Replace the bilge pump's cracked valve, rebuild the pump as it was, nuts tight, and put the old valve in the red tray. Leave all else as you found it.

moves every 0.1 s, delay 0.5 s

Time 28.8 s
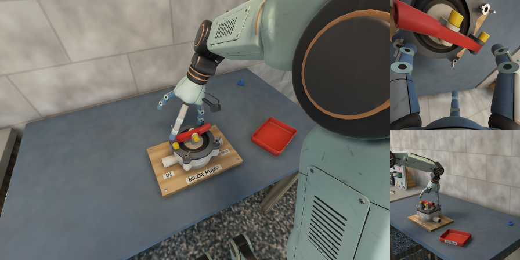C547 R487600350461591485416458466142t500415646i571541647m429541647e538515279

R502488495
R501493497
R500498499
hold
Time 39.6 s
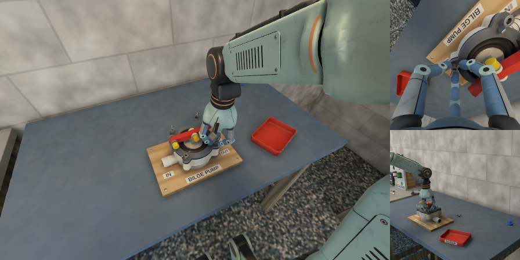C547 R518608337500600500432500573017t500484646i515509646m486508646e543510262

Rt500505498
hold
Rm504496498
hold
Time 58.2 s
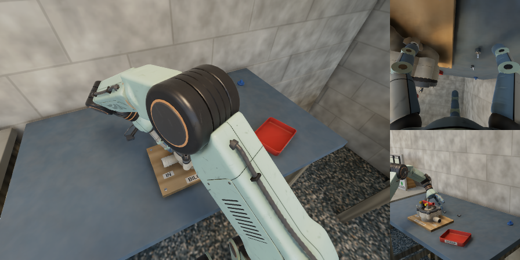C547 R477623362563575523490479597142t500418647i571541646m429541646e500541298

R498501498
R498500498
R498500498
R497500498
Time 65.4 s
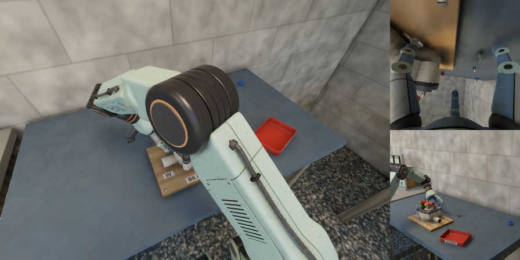C547 R477624361563575522491479597142t500418647i571541646m429541646e500541298

R497501500
R497501500
R496501501
R495501501
R495502501
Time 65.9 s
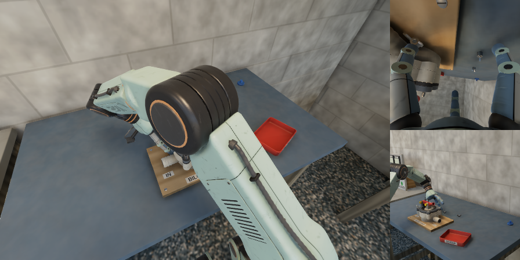C547 R477624361563575522491480597142t500418647i571541646m429541646e500542298

R495502501
Rt500501500
hold
hold
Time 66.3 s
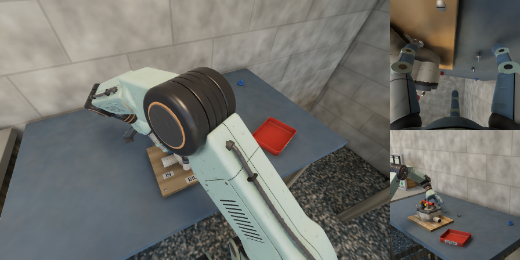C547 R475624361563575522490480597142t500418647i571541646m429541646e499542298

hold
hold
R501497500
R502493500t500502501
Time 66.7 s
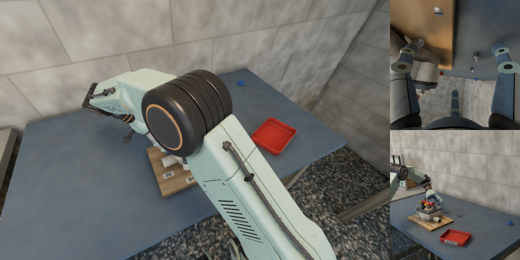C547 R474624361563575522490480598142t500417646i571541646m429541646e498544298

R505494501t500501500
R507498502
R506503502t500499500
R503505501
R499503500
R496501499
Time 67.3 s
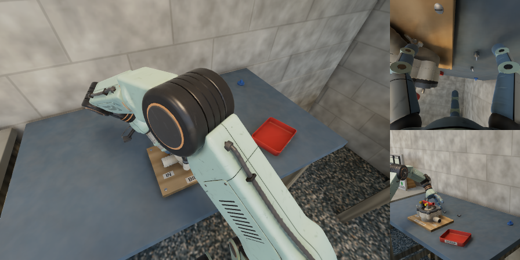C547 R474623361563575522490479597142t500418646i571541646m429541646e499543298

R495500498
R494499498
R494498498
R495498498
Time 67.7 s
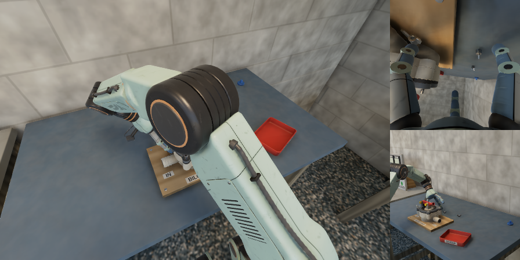C547 R477623362563575522491479597142t500418647i571541646m429541646e500542298

R495499498
R494500498
R494501498
R494502498
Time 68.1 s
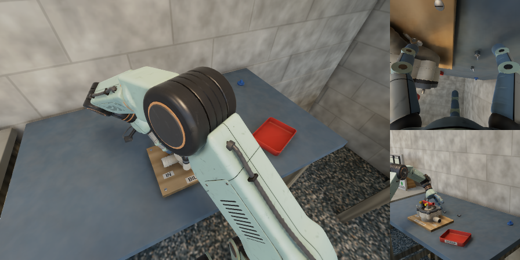C547 R475623361563575522490479597142t500418647i571541646m429541646e499542298

R495502498
R495502498
R495502499
R496502499
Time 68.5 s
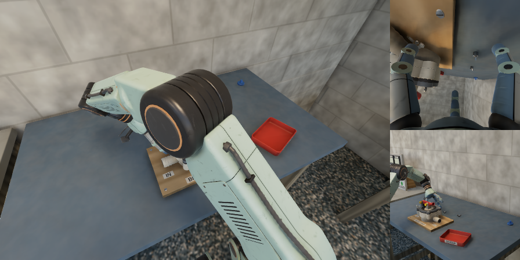C547 R473623360563575522491479597142t500418647i571541646m429541646e497543297

R499497499
R501492500
R502489501
R502490501
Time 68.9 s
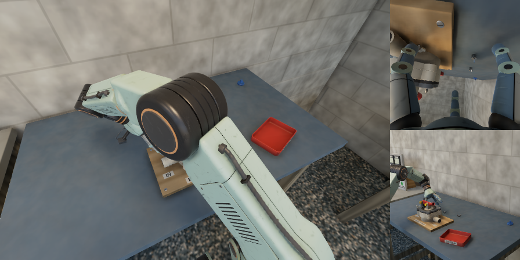C547 R470624359563575522491479597142t500418647i571541646m429541646e496545297

R501494501
hold
R500500500
hold
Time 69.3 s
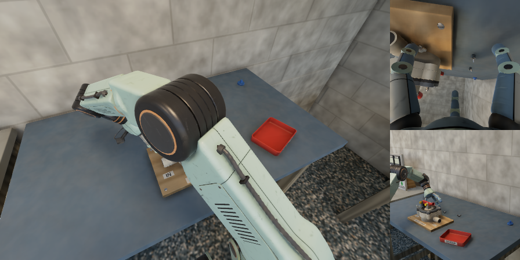C547 R469622359563575522491479597142t500418647i571541646m429541646e496545297

hold
R507502499502499498500
R514504499503498495500
R515506500502498496500
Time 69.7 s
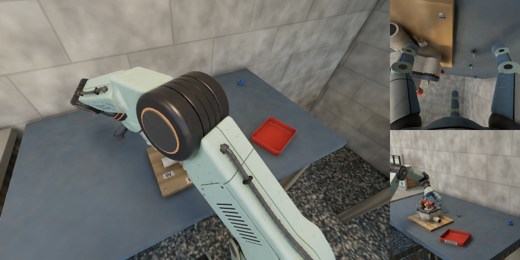C547 R470620359563575523491479597142t500418647i571541646m429541646e497543297

R513507501501499498500
R510507501
R506506501
R504505501
hold
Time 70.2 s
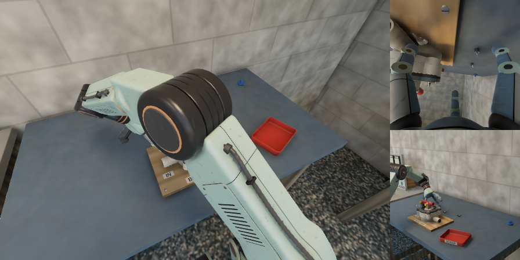C547 R473620359565572525488477597142t500418647i571541646m429541646e497542296

R499502501
R496502502
R495501503
R495501503
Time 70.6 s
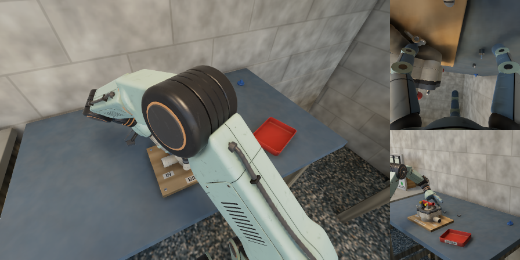C547 R477623360566570526487476596142t500418647i571541646m429541646e499541296

R495501503
R495501503
R495501503
R494502503
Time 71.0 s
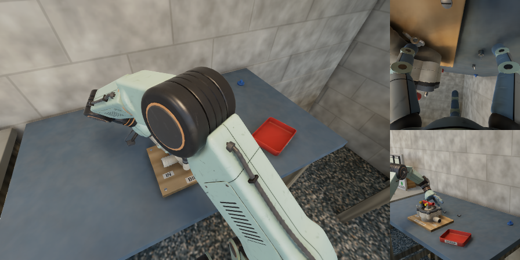C547 R477624360566570526487477596142t500417646i571541646m429541646e498542297

R494502503
R495501503
R497501502
hold
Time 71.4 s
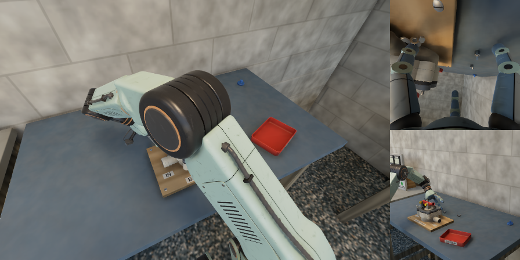C547 R475624362566570526487477596142t500419647i571541646m429541646e497544297

Rt500502500
hold
Rt500502501
hold
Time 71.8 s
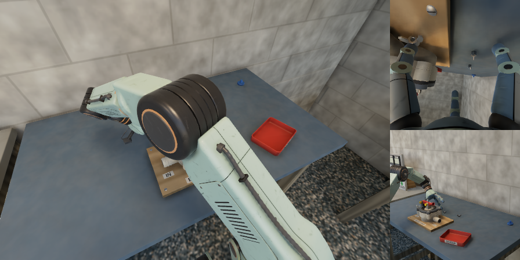C547 R473624363566570526486477596142t500417646i571541646m429541646e496545298

hold
R496502502t500503501
R494502503
R493501504
R493501504
R493501504t500502501
R492501504
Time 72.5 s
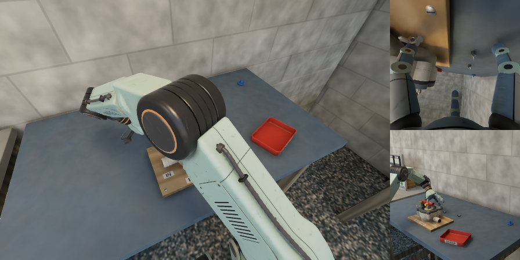C547 R473624363566570526487477596142t500417646i571541646m429541646e496546298

R492501505
R493501505
R493502504
R493502504
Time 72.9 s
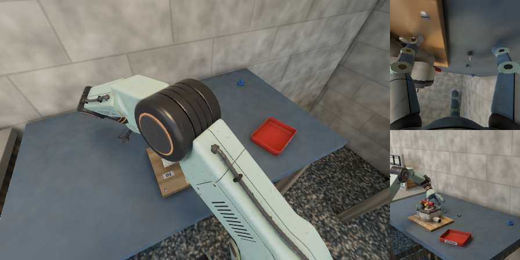C547 R470624364566570526487477596142t500418647i571541646m429541646e494548299

R493501504
R494501504
R496499502
R499497501
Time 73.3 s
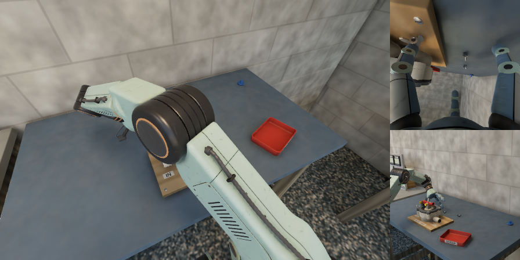C547 R468624365566570526487477596142t500418647i571541646m429541646e492551300

R500493500t500501500
R500490500t500499500
R500489499
R500489499
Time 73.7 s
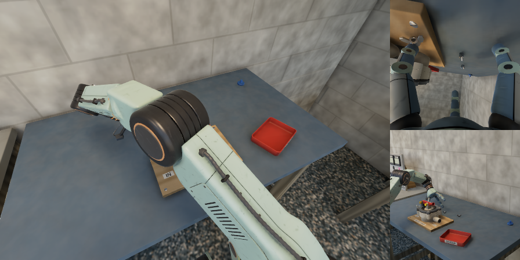C547 R465624367566570526487477596142t500418647i571541646m429541646e490554301

R500493500
hold
hold
hold
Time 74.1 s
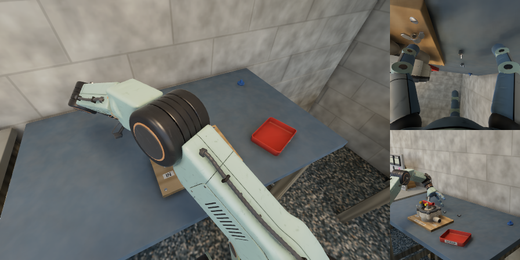C547 R465621367566570526487476596142t500419647i571541646m429541646e491553300

hold
R501498496497496502500t500512499i489494500m511494500
R501497493494492504500
R502497492492491505500t500510499i490494500m510494500
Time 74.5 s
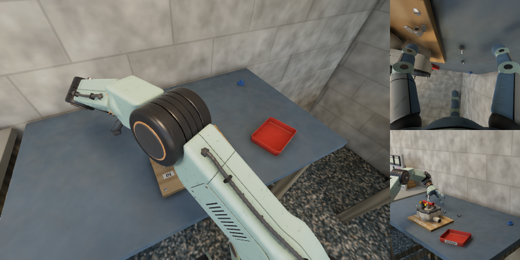C547 R465618367566570526487476596142t500418647i571541646m429541646e491552300

R502499491492491506500t500507500i491494500m509494500
R501499491492490506500t500506500i490494500m510494500
R502499491492490505500t500505500i490494500m510494500
R502500492492491505500t500506500i490494500m510494500
R501501492492491506500t500507500i490494500m510494500
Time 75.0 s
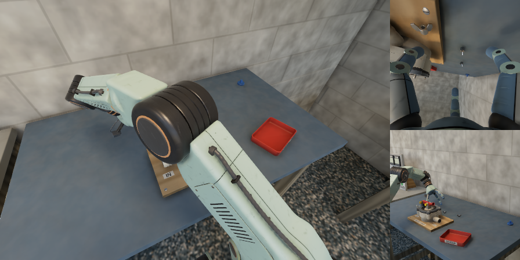C547 R465618365562573527482480596128t500428647i562536647m438536647e493548298

R501501491492491506500t500508500i490494500m510494500
R502501491492490505500t500509500i490494500m510494500
R502501492492490505500t500509500i490494500m510494500
R502502492492491506500t500509500i489494500m511494500
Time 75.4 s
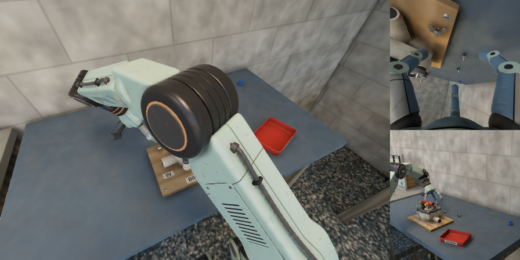C547 R465618362552581526469489594105t500436647i551529647m449529647e499540295

R502502491492491506500t500511500i489494500m511494500
R502502491492490505500t500512500i489494500m510494500
R501502492492490505500t500512500i495497500m505497500
R501502493492491505500t500512500i496498500m504498500
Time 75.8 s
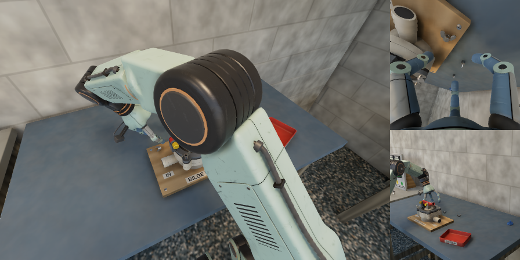C547 R466618357540589522454499589077t500447647i538522647m463521647e505534293

R502503492492491505500t500503499i498499499m502499499
R501504492492490506500t500503499i493496498m507496498
R501504493492490506500t500505500i499500500m501500500
R501505494492491505500t500504501
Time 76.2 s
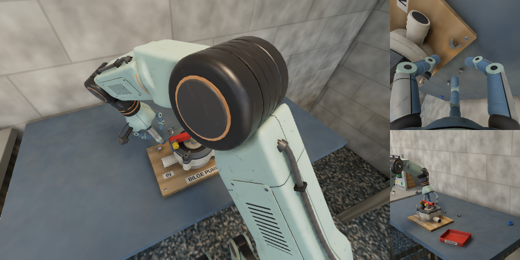C547 R466619353530594516442504581048t500461647i525514647m475514647e510530291

R502506495492491505500t500504501i502501501
R501506496493491505500t500502500
R501503498496495503500m499500500
R500501499
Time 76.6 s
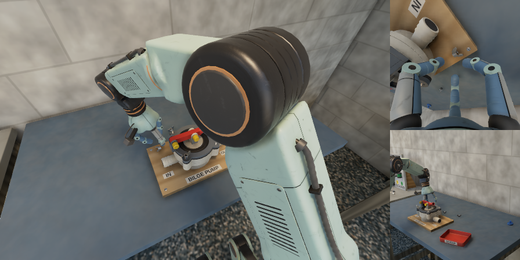C547 R466621349520598508430508571036t500469646i521512646m480512646e513527290

R500500500499500500500
hold
R500500500
hold
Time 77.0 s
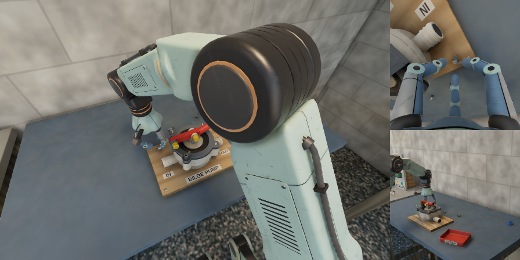C547 R467623347512599500421510560035t500474647i522513647m478513647e516527290

hold
R500505500t500505500i495497500m504498500
R501510500
R502512501t500505500i495497500m504498500
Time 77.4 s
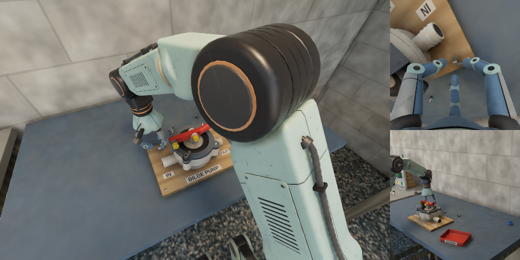C547 R467624347512599499420510560036t500474647i522513647m478513647e516527291

R502512501t500505500i495497500m504497500
R502512501t500505500i495497500m504497500
R501510501t500505500i495497500m504497500
R501506500t500505500i495497500m505498500
R501503500500499500500t500505500i496498500m505498500
